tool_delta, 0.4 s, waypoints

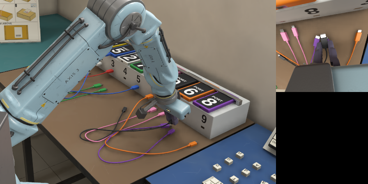R 139 635 1024, 25 94 24, 68 1 -74, 14. Base. Camera 679, 3 47 88, 100 -6 0

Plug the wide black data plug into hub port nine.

R517569511497500507486
